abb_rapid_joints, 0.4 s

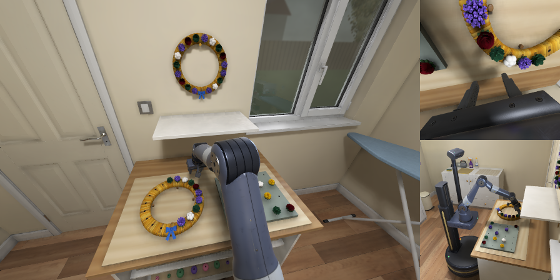R joints -9 42 72 5 42 -4, 660 113 120, 40 12 -91, -19 98 5, 54. Torso joints 420. Base. Head -10 30. Camera 30 138 691, 85 -15 -50, -17 -98 0
MoveAbsJ [-9.5,42.0,71.8,4.5,41.6,-3.6], vmax, fine, tool0;
g_MoveTo 53.6;
Set_torso [420.5];
Set_base [0.0,0.0,0.0];
Set_head [-10.0,30.0];

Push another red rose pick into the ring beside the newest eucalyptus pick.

MoveAbsJ [-6.2,40.7,73.4,-4.1,43.4,15.6], vmax, fine, tool0;
Set_base [0.0,0.2,0.0];
